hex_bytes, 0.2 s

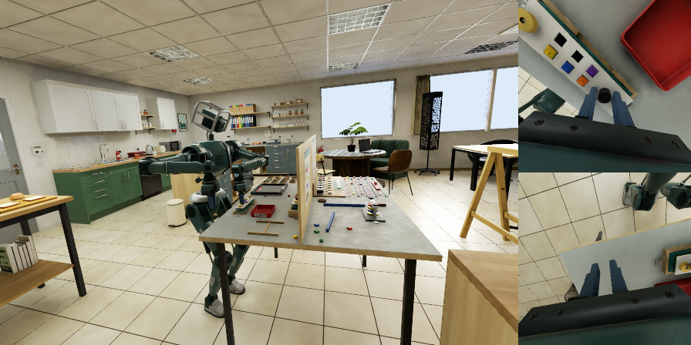R -272 380 1162, 0 100 0, 30 0 96, 19. L -135 432 1353, 3 100 1, 27 0 -96, 27. Base. Camera 492, -1 19 98, 100 7 0

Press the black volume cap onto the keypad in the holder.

800800800800800800D3D80780075B8037ED802C04800800800
